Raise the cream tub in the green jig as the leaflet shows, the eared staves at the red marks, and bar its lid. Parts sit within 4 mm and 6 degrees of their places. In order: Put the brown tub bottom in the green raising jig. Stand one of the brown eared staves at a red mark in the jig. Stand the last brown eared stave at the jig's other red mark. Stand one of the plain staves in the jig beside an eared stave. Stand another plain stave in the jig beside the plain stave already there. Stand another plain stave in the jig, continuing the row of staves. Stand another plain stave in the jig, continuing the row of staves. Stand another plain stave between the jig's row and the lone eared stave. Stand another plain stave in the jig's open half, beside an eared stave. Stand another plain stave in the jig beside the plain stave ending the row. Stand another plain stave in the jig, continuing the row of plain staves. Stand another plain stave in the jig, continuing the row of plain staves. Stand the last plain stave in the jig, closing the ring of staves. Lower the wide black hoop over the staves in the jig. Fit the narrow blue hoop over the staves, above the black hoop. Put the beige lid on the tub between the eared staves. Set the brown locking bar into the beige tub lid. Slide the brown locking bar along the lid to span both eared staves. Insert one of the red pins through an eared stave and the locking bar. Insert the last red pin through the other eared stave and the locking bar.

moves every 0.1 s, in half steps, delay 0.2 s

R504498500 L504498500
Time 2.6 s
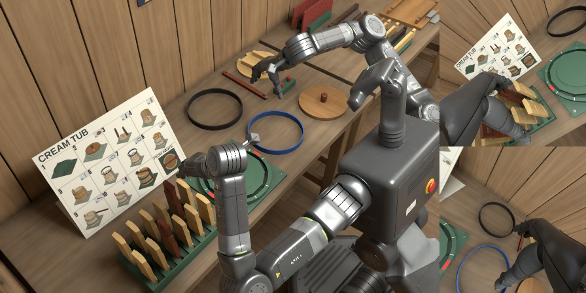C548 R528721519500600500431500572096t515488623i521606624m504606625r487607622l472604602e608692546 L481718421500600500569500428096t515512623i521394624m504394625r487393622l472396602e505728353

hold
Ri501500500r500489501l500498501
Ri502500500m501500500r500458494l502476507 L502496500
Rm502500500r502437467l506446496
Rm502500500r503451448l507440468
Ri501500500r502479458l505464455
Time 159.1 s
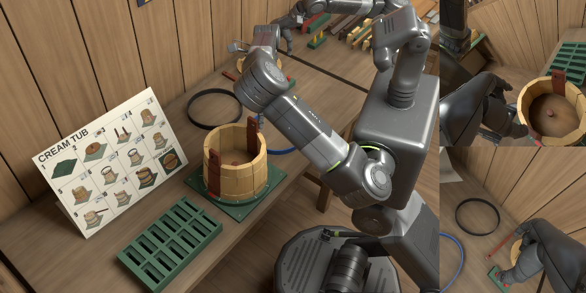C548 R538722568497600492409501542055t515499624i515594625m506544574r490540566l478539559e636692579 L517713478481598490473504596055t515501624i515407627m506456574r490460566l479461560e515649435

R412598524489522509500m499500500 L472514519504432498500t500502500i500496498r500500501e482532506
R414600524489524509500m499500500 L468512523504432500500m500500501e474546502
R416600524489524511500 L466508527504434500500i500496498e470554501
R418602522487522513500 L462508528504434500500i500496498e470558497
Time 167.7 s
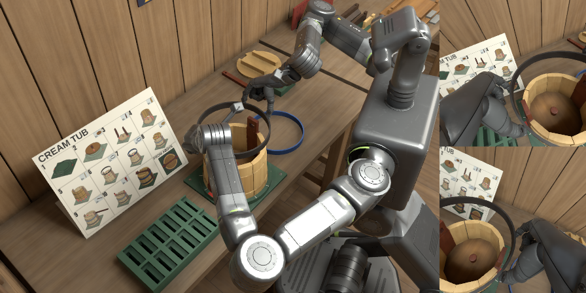C548 R518719491478594475426500567054t512500624i514594625m506544571r490541563l478540558e571685560 L482718452523594526574500433054t513500624i514406626m506457571r490459564l478461558e509687348

R502572500t503501500m500500501 L509572505i501501501
R502576498i501499500r500500501l500500501 L506578503t502499501
R502572498t503502500i501498500e500538502 L506572501i501501500m500500501r500500501l500500501
R502562500 L506562501
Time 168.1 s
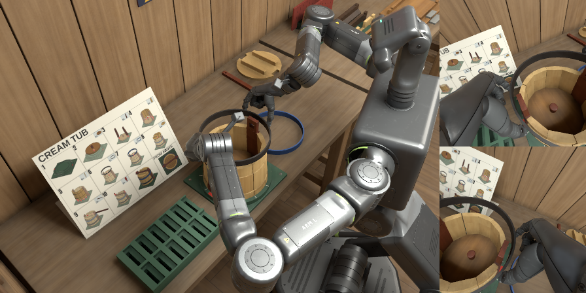C548 R518729491478594475426500568054t512500624i514594626m506544571r490541563l479540557e571691561 L483728453523594525574500433054t513500624i514406625m506457571r490459563l479461557e509690348

R502550500 L508550501t502498500i501502500e500510500
R502538500 L506540503t502497500r500500499l500500499
R502526500t502501501i501499501 L506526503m500500499
Rm500500501 Lt502499500
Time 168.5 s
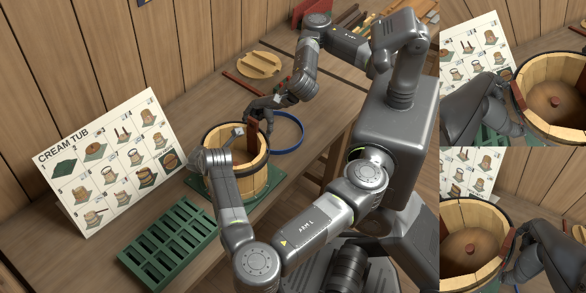C548 R518741491478594475426500567054t512500624i514594625m506544571r490541564l479540558e571698562 L483741452524594525574499433054t513500625i513406625m506457572r490459564l479461558e509694347

Rr500500501
Rt503502500i502498500 Li501501500
Rt503503500i502497500 Lt502499500m500500501r500500501l501500501
R502502500m500500499r500500499 L506502503t502500500
R500518500l500500499 L506518503i502501501
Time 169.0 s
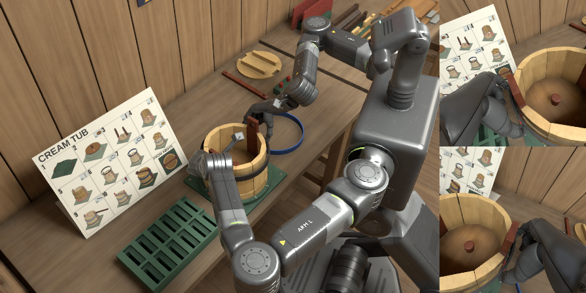C548 R518745491478594475426500567054t512500624i514594625m506544572r490541564l479540558e572700562 L483745452523594525574500433054t513500624i513406625m506457571r490459563l478461557e509695347

R500538500t503502501i501498501 L506538503m500500501r500500501
R500550500t503501500i501499500 L506550503l500500501
R500552500l500500501 L506554503502500498500
R500550500i501498500e504524498 L506552503
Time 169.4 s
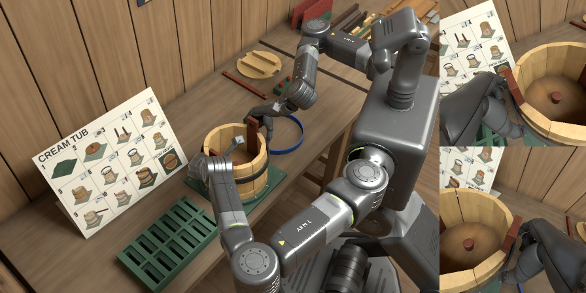C548 R518749491478594475426500567054t512500624i514594626m506544571r490541563l479540557e572703561 L483749452523594525574500433054t513500624i514406625m506457572r490460564l479461558e509696348

R502548500500500500500 L506548503m500500501
R502536498i501499501 L506538503
R502528498m500500501r500500501 L506530503
R500520500 L506522501
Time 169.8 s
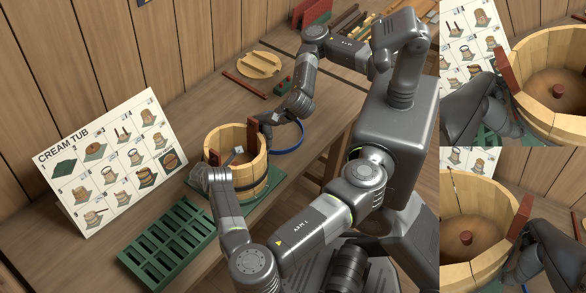C548 R518759491478594475426501567054t513499624i514594625m506544571r490541563l478540558e573708561 L483759453524594526574499433054t513500624i514406625m506457573r490459565l479461559e509699348

R500518500i501499500 L506518503
Rt502501501 L506510503
R502504498 L506504503
hold
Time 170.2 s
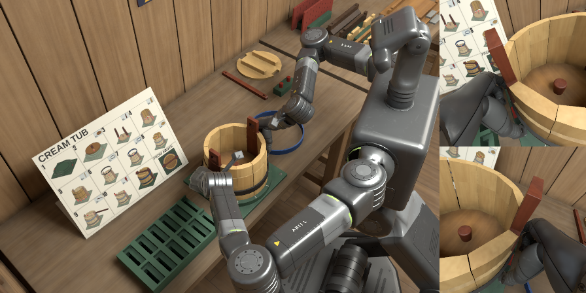C548 R518763491478594475426500567054t513500624i514594625m506544572r490541564l478540558e573711561 L483763453524594526574499433054t513500624i514406625m506457573r490459565l479461559e508701349

Rm500500501
Ri501498500
R504500504 L502500498i501501500
R511500513t503500500i501500500r500500501l501500501 L495500490t502501500i501499500r500500501
R515498515t502498500i501502500m500500501r500500502 L491500487t502503500i501498500m500500501l500500501
R513498511t501497500i500504500 Li500497500
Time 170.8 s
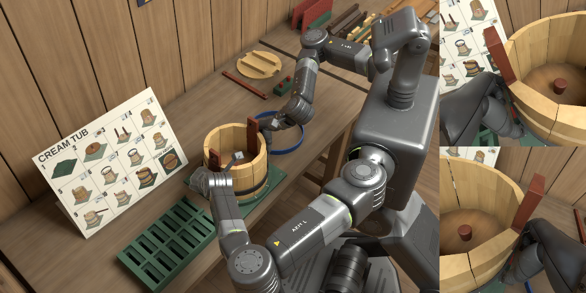C548 R518764491478594475426500568055t513499624i514594625m506544573r490541564l478540558e573711561 L483764452524594526574500433055t513501624i514405625m506457573r490459565l479461559e508701349

R509486507l500499501 L497480492
R509464511e507474511 L495450490
R511448515500498500500t500502501i500496501e512462517 L493412491498498502500t500496501i500502501
R512448517500496500500t500509501i500490501m500500499r500500499l500500499 L500384496496496502500t500491501i500507501m500500499r500500499l501500499
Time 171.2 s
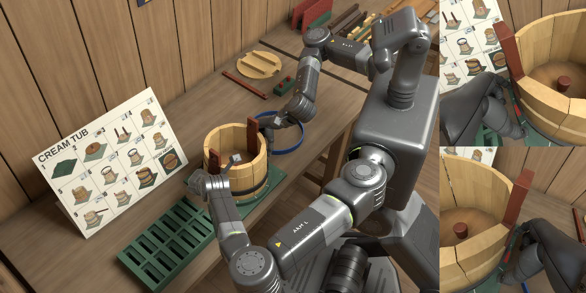C548 R520763493478594475426501567059t515497624i515598625m506544574r490541566l479539559e576711563 L482763450524593526574499433059t515503624i515403625m506457574r490459566l478461559e509700348

R512464523502492498500t500501500i500498500m501500500r500499500l500501500 L512370505496494504500t500498500i500501500m500499500r500500501l501500500
R511478535504486498500t500508501i500493501m500500499r500500499l500500499 L524368516494492505500t500493501i500505501m500500499r500500499l500500499e494460505
R515492555506478495500t500497499i500503499m500500501r500500501l500500501 L539382533494488505500t500503500i500499499m500500501r500500501l500500501e482456522
R521500580508468495500t500498499 L557398553494484503500e466452547
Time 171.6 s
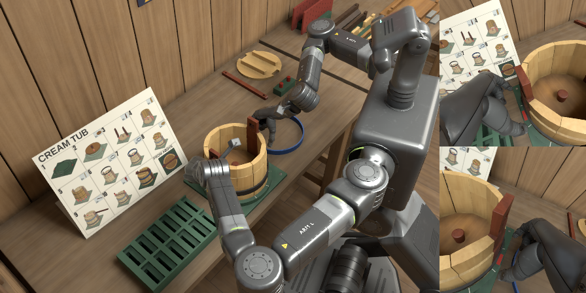C548 R522755496479595475424500566050t515502625i515591626m506544574r490540566l479539559e579705566 L481744449522594525576500435051t515498625i515407626m506456574r490459565l479461559e511695345

R530508606508458495500t500496499 L575420571494480503500
R535514617510452495500i500502500 L588438582492476505500
R536520625510448497500e658472534 L599450589492474505500
R535522623510448497500 L605460589494472505500
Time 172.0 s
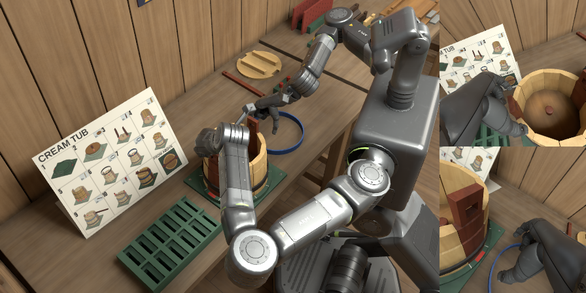C548 R526755510487596476413500549054t515500625i515593625m506544574r490540566l478539560e597700576 L490724458518595524582499443054t515500625i515406625m506456574r490459566l479461560e506686353

R535524621510450499500 L607474589494472503500
R532526614512452499500 L607490589494472503500e483430684
R527534598512458501500 L604508587494472503500e502440693
R520542570510468501500 L600530579494470503500e517458687
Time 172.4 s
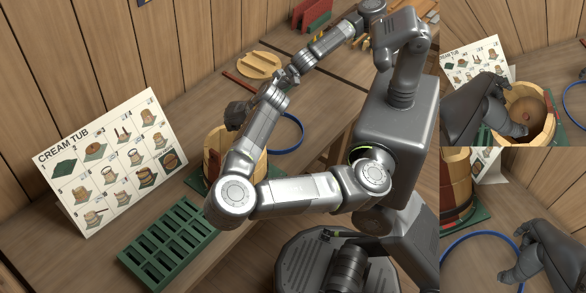C548 R533759534497598480402501518055t515499624i515594625m506544574r490540567l478539560e624696580 L509717475510597522591500458054t515500625i515406625m506456575r490459566l479461560e496674380

R514538539506482501500 L586558566494470501500e528490674
R505522514504492500500 L573586552494470501500e535518660
L557610535494472501500e530544634
L546622520496474500500e528562614
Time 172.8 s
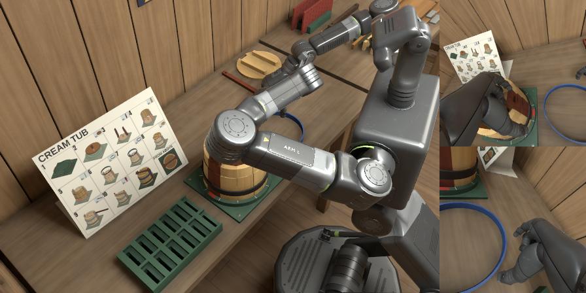C548 R537767549500599485400500496055t515499624i515594625m506544574r490540567l478539560e633696580 L528722491505598519597500477054t515500625i515406625m506456575r490459566l479461560e498666416

L535632511496476500500e524586592
L529636505496478500500e514634569
L522626502496482500500e510658543
L514608499498486500500e510650519
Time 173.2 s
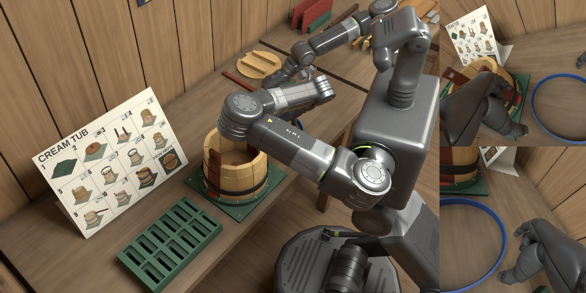C548 R537768550501599486400500495055t515499624i515594625m506544574r490540567l478539560e632696580 L537745496501599516600500494054t515500625i515406625m506456575r490459566l479461560e504677439

L508572497500492500500e508606503
L504536496500496500500
hold
hold
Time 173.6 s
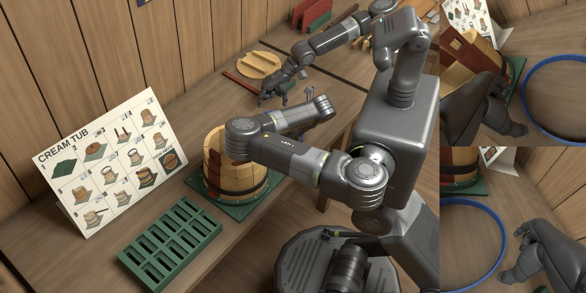C548 R537768550501599486400500495055t515499624i515594625m506544574r490540567l478539560e632696580 L540766496500599514600500504054t515500625i515406625m506456575r490459566l479461560e506704444

hold
R502516498 L500516500e504526498
R502534498500498500500 L500534502e507550493
R500546498 L500548500e509566489
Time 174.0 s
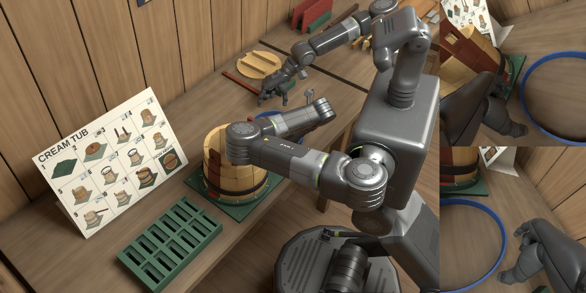C548 R537768550501599486400500495055t515499624i515594625m506544574r490540567l478539560e632696580 L541767496499599514600500505054t515500625i515406625m506456575r490459566l479461560e506706444

R500542498 L500542500e511560489
R501528492 L500526504e511546493
R501510488 L501510508e510530497
R501498484 L501500510e508522499
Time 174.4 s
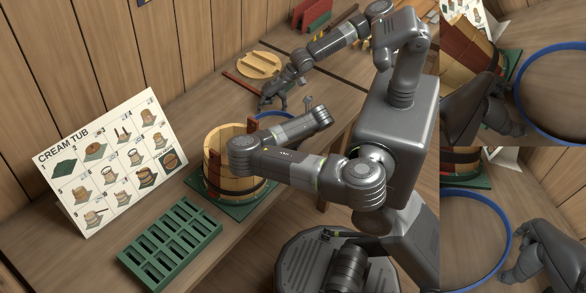C548 R537776550501599486400500494055t515499624i515594625m506544574r490540567l478539560e630698580 L541776497500599513600500505054t515500625i515406625m506456575r490459566l479461560e507716442

R501496486 L501498508e508520499
R501498488 L501498506e508518499
R501496492 L500496504e506516499
R501484492 L500486502
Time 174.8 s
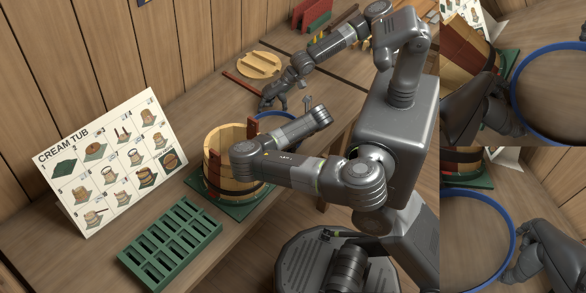C548 R538777548501599486400500495055t514499624i515594625m506544574r490540567l478539560e629699580 L541776499500599514600500505054t515500625i514406625m506456575r490459566l479461560e509721441

R501468494t503500500i501500500 L500468500i501500500
R501442494500502500500 L498442500502502502500t502500499i502500500e489454511
R506422495500504500500t504501500 L498422498502504502500e483424516
R507400493498506500500i502499500 L496402498502506500500i502501501e479404512
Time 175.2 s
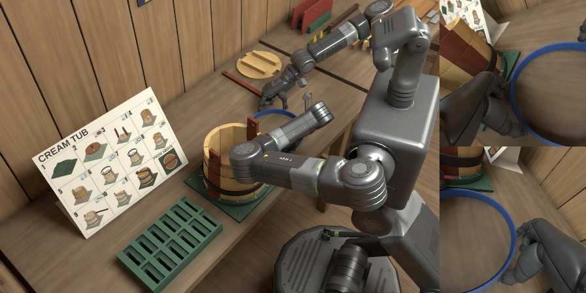C548 R538773547501599486400500495055t513499624i514595625m506544574r490540567l478539560e630698580 L541773499500599513600500505055t513501625i514405625m506456575r490459566l479461560e509723441

R507390493496508500500 L496390496502510500500t503500500i502501501e478400504
R507384489496510500500t504501501 L491384495504510500500e480388496
R507384487496510498500i502499501 L489384493504512500500t503500501e483370488
R504382482496510498500t504502501 L485382489504512500500t503500501i502502501e485348471
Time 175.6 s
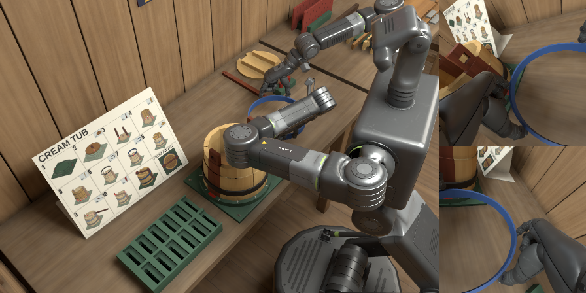C548 R539755547500599485400499499056t514498624i515594625m506544574r490540567l478539560e636694579 L539755499499599515600500500056t514501624i514405625m506456575r490459566l479461560e505707443

R502382478496512500500t505502500 L480382484502514500500t504500501e492340455
R495386466496514500500t504501500i501498500 L472386474504514500500e495346428
R486394455496514500500t502502500i500496500m500500498r500500498l501500498 L461394463504516500500t502496500i501502500m500500499r500500499l500500499e499362404
R474408440494516499500t501503501m500500497r500500497 L447408449506518497500t501496500m500500498r500500498l500500498e489406377
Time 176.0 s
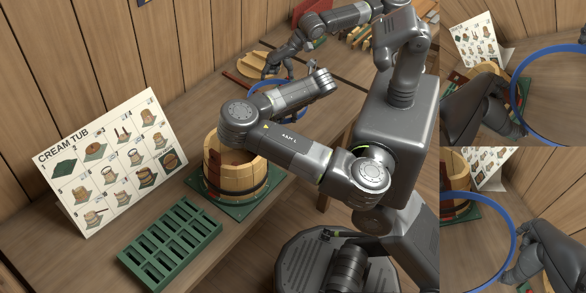C548 R539734545498599483400499507056t514498624i515595625m506544574r490540567l478539560e638689579 L536734497501599517600501493056t514502624i515405626m506456575r490459566l479461560e502681437

R467420427494518501500i501498501l500500498 L436420438506520497500m500500497r500500497e479450357
R462432417494522501500 L425432429506522497500i501503501m500500497l501499498
R462438413494524501500i501499500 L419436427508526499500
R464448409492530501500t503503500i502497500e410438482 L415446425508530497500e487546331
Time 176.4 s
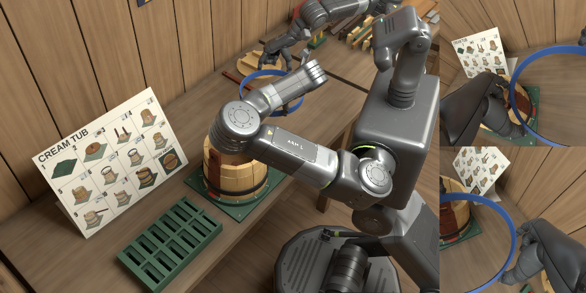C548 R534717534496598480402500519055t512499624i514594625m506544572r490540564l479539558e629683579 L526717487504598520598500481055t513500624i514405625m506456572r490459564l478461558e500662415

R465458403490532503500m500500499e405436473 L411460424510534497500i501503500
R466480397490536505500t503504500r500500499l501501499e398436463 L407482422510536497500
R464500393490536505500t503503501i501498501 L407502422510538497500t502497501
R464522391490536505500 L407522426510538495500
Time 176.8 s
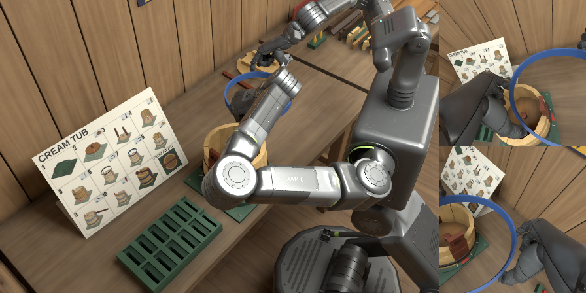C548 R527709518491597477407500538055t512499624i514594625m506544571r490540564l478539558e613672576 L509708473510597523593500463055t513501624i514405625m506456571r490459563l479460557e497669384

R464536395491536507500t503502501i501498501m500500501 L411536432510538495500t503498501
R469544404493534507500i502497500r500500501l500499501 L420544441510534495500m500500501
R474542418495528507500t503503500 L435542450508530495500
R485526447496518504500m500500499r499500500e433492450 L461526471506518497500t503497500i502503501
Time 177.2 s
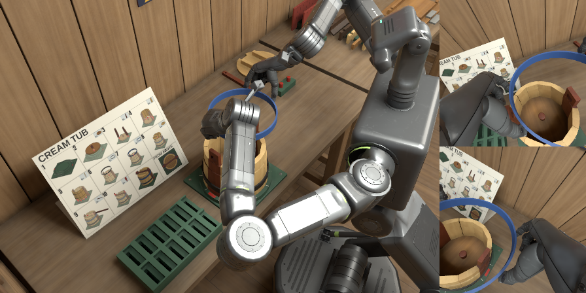C548 R520713498482595475419500559055t512499625i513595625m506544571r490540563l479540557e591663567 L491713459519595525581500441055t512501624i513405625m506456571r490459563l479460557e503683357

R494512476i501497501l500500499e472492476 L487510489m500500499
Rt502502500
Ri501498501 Lr500500499
Rt502501501m500500501l500500501
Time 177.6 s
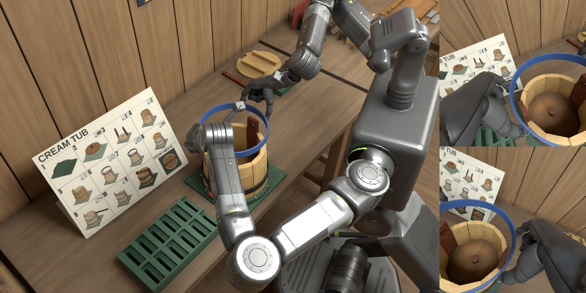C548 R517718489477594475426500567054t513500624i514595625m506544571r490540563l479539557e577662557 L484718453523594526574500433055t512501624i514405625m506456571r490459563l479460557e508689349

R500504498498500500500r500500501 L506504503500502500500t502498501m500500501r500500501
R502518502496500500500m500500502 L509516507498502500500i501502500r500500501
R504538504t503502500 L511532509t502499500l500501501
R504554504t503503500i502497500m501500500 L509550509t502497500i501503500
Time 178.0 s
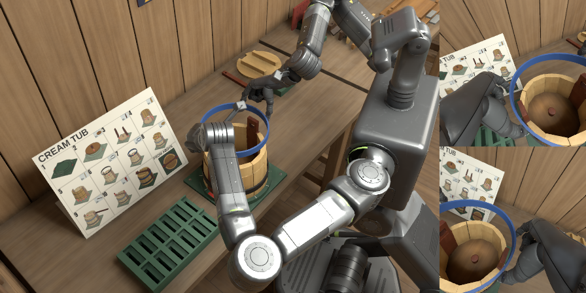C548 R517719490477594475426500567055t512499625i514594625m506544571r490540564l478539558e576662557 L484719453523594525574500433055t512501624i514405625m506456571r490459563l479460557e508689349

R502560502m500500499r500501499l501500499 L509558507e502512498
R502554500m500500498 L506554503t503497501
R502542500i501498501 L506542503t503498501i502502501
R502534498t503502501 L506534503500500500500
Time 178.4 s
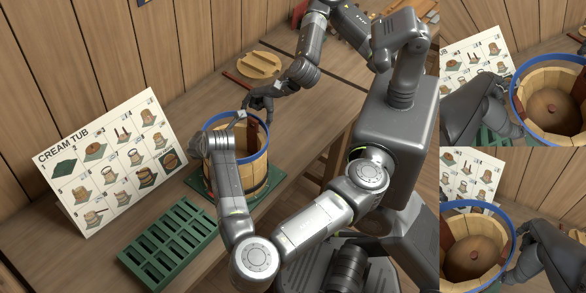C548 R517729490477594474426501567054t512500624i514594625m506544572r490541563l479539557e575667558 L485728454523594524574499433055t512501624i513406625m506456571r490460564l479461558e508691349

R502522498i501498501m500500501 L508524503m500500501
R502512500t502501500r500500501l500500501 Li501501500
Rt503502500 Lt502497501i501503501
Rt503503500i502497500 Lm500500499
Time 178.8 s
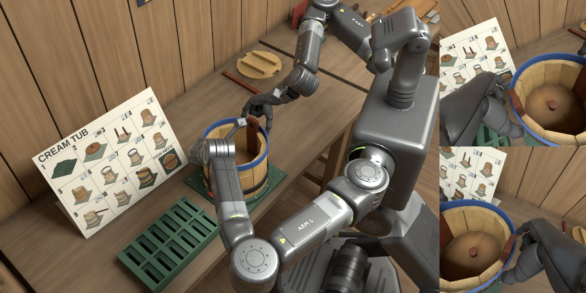C548 R517735490477594474426501567054t512500625i514594625m506544571r490541563l479539557e572672558 L484735454523594524574499433055t512501624i514405625m506456572r490460564l479461558e508693349

Rm500500499r500500499l500500499 Ll500500499
R500500498t503502501 L506500503t503497500r500500499
R500516498t503501501i501498501 L504516504m500500499
R500530498m500500501l501500500e490514497 L504534504
R500534498500498500500r500500501l501500501 L504536504
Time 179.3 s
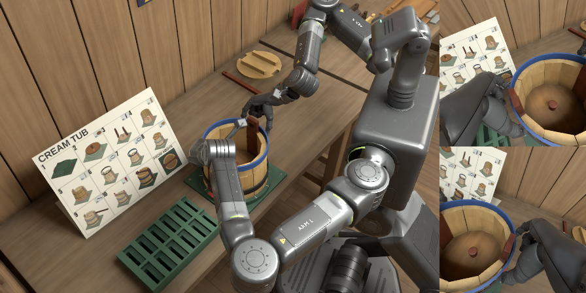C548 R517736490477594474426501567054t512499624i514594625m506544571r490541563l478539557e572672558 L485735454522594524574499433055t512501624i514406626m506456571r490460563l478461557e508693349

R500526498 L504526504502500500500
R500520500t502503500i501497500 L506520503
R502518500m500500499r500500499l500500499 L508518503
R502512500
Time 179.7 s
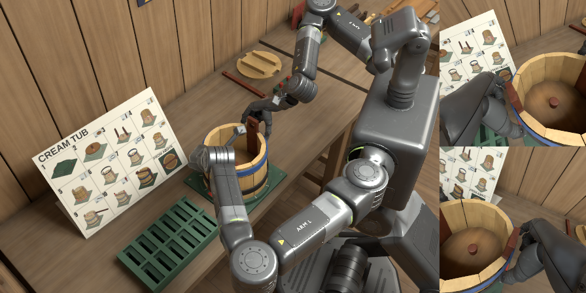C548 R517742490477594474426501567054t513500625i514594625m506544572r490541564l479539558e571675558 L484741454522594524574500433055t512501624i514406626m506456571r490460563l478461557e508695349

L506504503
Rt503502501i502498501
hold
Rt502501501i501498501m500500501r500500501l500500501
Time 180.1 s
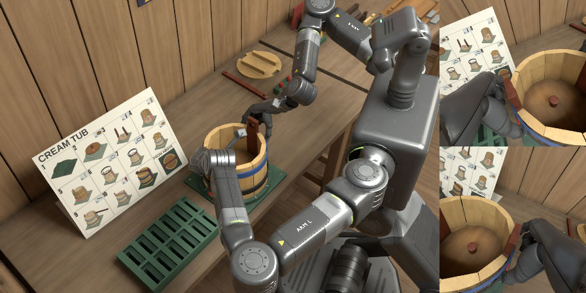C548 R517744490477594474426501567054t512500624i514594625m506544571r490540563l479539557e570677558 L484743454522594525574500433055t512501624i514406626m506456571r490460563l478461557e509696348

R504498504t502500500i501499500 L502498500
R511498511t502499500i501500500m500500502r500500502l500500501 L495498492t502500500i501500500m500500501r500500501l501500501
R513498515t502497500i501502500m500500502r500500502l501500502 L491498489t502503500i501498500m500500503r500500502l500500502
R511498513t501497500i500503500m500500502r500500502 Lt501504500i501496500m500500504l500500502
R509486509i500502500 L497484494r500500502l500500502
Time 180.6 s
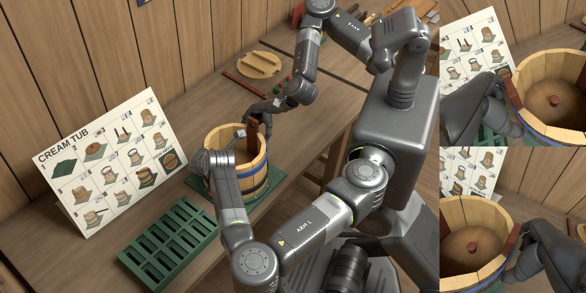C548 R518744491477594474425501567054t514500625i514594625m506544572r490540564l478539558e571677559 L484744453523594525574500433053t514500624i514407626m506456571r490460563l479461557e509696348

R511462511e521470506 L493460491m500500501
R513454513 L492446481498500502500e509480489
R511470507 L495452466493498507500
L499472444485496513500
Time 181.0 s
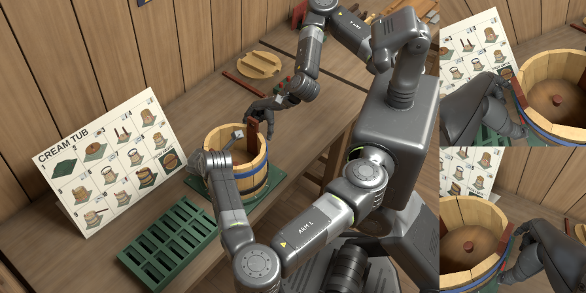C548 R519741493477594474425501567059t515497625i515597625m506544574r490540566l479539559e574676561 L482741452523594525574500433059t515504624i515403626m506456574r490460566l479461560e510696347

L497496418480494518500
L495512398476492520500
L494520388474492520500
R502498502 L497522398476492518500
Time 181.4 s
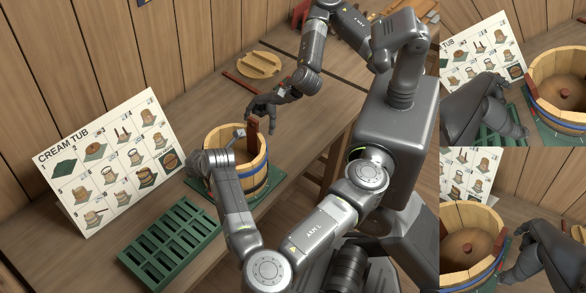C548 R521738494477594474425501567059t515497625i515597625m506544574r490540566l479539559e576673561 L480735441515597518576500435059t515504624i515403626m506456574r490460566l479461560e515693341

L498518416479494516500
L499512446487496509500
L500504474492498505500
hold
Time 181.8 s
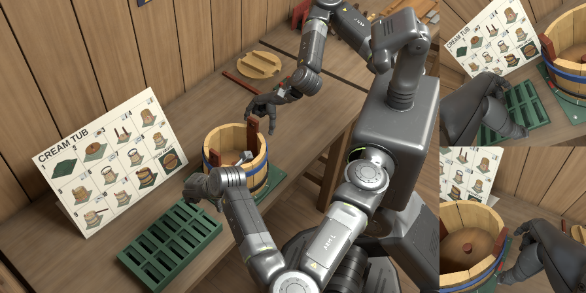C548 R521738494477594474425501567059t515497625i515597625m506544574r490540566l479539559e576673561 L479739421502600503579500439059t515504624i515403626m506456574r490460566l479461560e527694331

hold
hold
hold
hold
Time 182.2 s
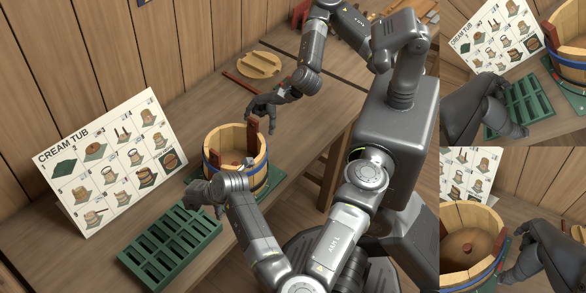C548 R521738494477594474425501567059t515497625i515597625m506544574r490540566l479539559e576673562 L478740417500600500580500440059t515504624i515403626m506456574r490460566l479461560e529694330

L502498504
R502498504
L502498504
hold
hold
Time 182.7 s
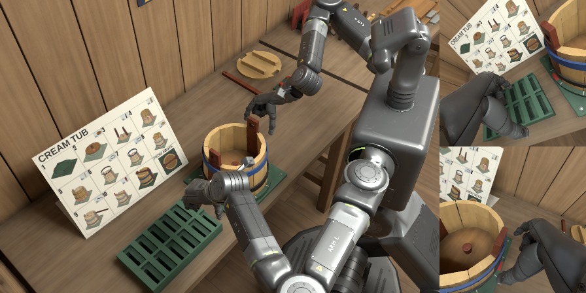C548 R521738494477594474425501567059t515497625i515597625m506544574r490540566l479539559e576673562 L478740417500600500580500440059t515504624i515403626m506456574r490460566l479461560e528694330

hold
Rt500499500i501501500m500500501
Rt500498500i503503500m499501512
Rt500495499i506506500m498510532
Rt501493499i507507499m499539546
Rt501494499i506505499m501559536
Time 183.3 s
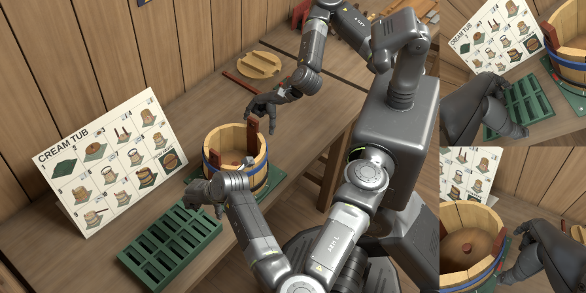C548 R521738494477594474425501567062t515495625i517600625m506543582r490540566l479539559e576673562 L478740418500600500580500440059t515504624i515403626m506456574r490460566l479461560e528694330

Rt500496499m502543516
Rm502525501
Rm500510499
hold
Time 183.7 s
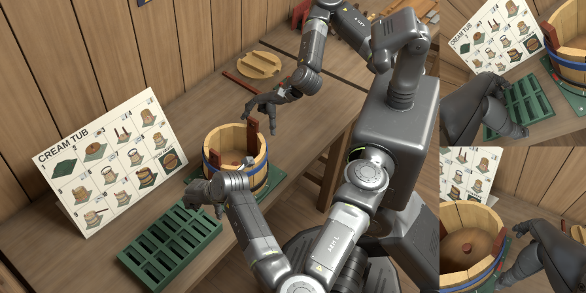C548 R521738494477594474425501567096t515488623i524606624m506598626r490540566l479539559e576673562 L478740418500600500580500440059t515504624i515403626m506456574r490460566l479461560e528694330

hold
R504506542502514500500
R508512584502530498500
R511518623502544498500
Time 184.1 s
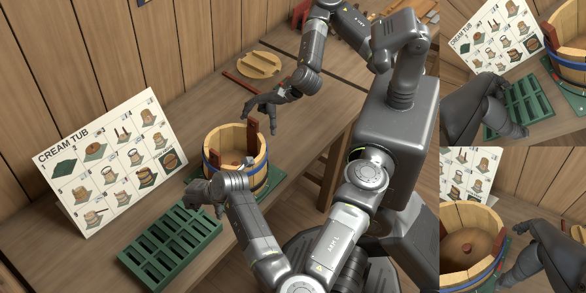C548 R521738494477594474426501567096t515488623i524606624m506606625r490540566l479539559e576673562 L478740418500600500580500440059t515504624i515403626m506456574r490460566l479461560e528694330

R515520637502548498500e566516542 L502498504
R513522647504550498500e570512540
R513522647504552496500e568514536
R513522645502552496500e561520529
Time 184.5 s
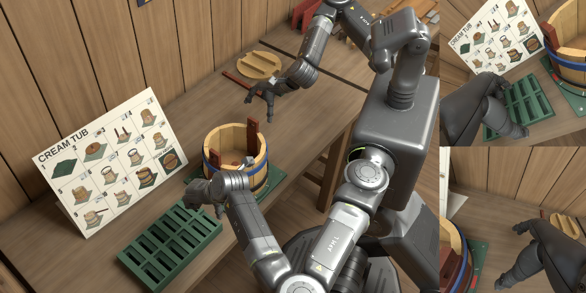C548 R522742517472594482447501585096t515488623i524606624m506606625r490540566l479539559e586676569 L478740418500600500580500440059t515504624i515403626m506456574r490460566l479461560e528694330

R513522645502552496500e558516525
R511522648502552496500e548516520
R511522648502552496500e539518514
R512520650502552496500e533516511
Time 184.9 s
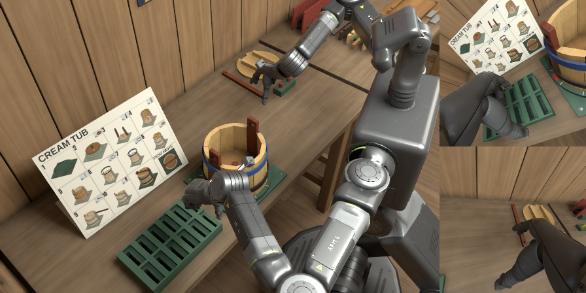C548 R524746546471595493478501598096t515488623i524606624m506606625r490540566l479539559e599679575 L478740418500600500580500440059t515504624i515403626m506456574r490460566l479461560e528694330

R511522648502552496500e519514506
R511522646502552496500e506516503
R511524646500552496500e494516501
R511526644500550496500e488516499
